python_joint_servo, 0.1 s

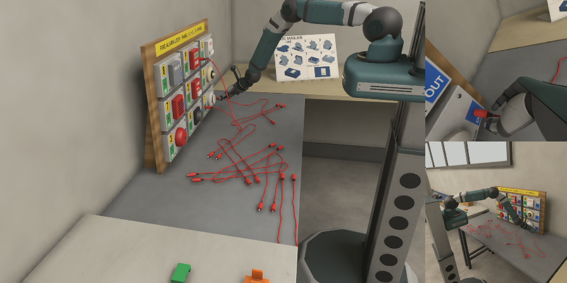R joints 26 77 74 -19 88, 727 -286 875, 78 29 -55, 7 -92 -38, 10, tips 15 29 125, 15 65 126, 7 43 74. Torso joints 796. Base. Camera 155 1236 1442, 34 -83 -45, -93 -36 -4
arm.servo_j([0.452, 1.352, 1.289, -0.334, 1.530])
arm.gripper.move(0.010)
arm.move_thumb(0.015, 0.029, 0.125)
arm.move_index(0.015, 0.065, 0.126)
arm.move_middle(0.007, 0.043, 0.074)
torso.move(0.796)
base.move(0.000, 0.000, 0.000)

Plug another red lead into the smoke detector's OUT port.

arm.servo_j([0.451, 1.349, 1.291, -0.334, 1.532])
arm.gripper.move(0.008)
arm.move_thumb(0.015, 0.032, 0.125)
arm.move_index(0.015, 0.062, 0.126)
